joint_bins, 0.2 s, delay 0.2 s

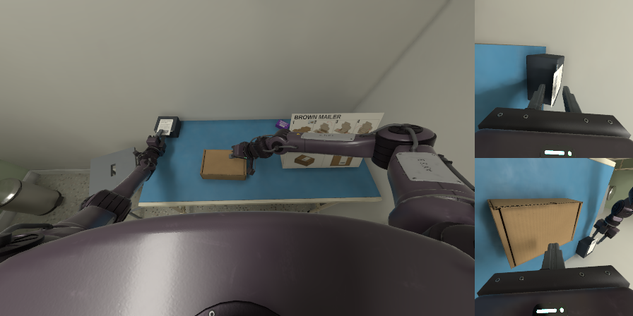R joints 65 34 -105 91 -20 -8 131, 489 18 138, 25 60 -76, -13 80 59, 0. L joints 25 25 -31 30 10 27 -48, 671 410 77, 97 -4 -24, 24 -1 97, 35. Torso joints 905. Base. Camera 122 0 798, 48 -1 -88, -2 -100 0

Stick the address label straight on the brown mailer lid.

128 128 128 128 128 128 128 10 129 127 127 125 128 129 127 68 128 128 128 128
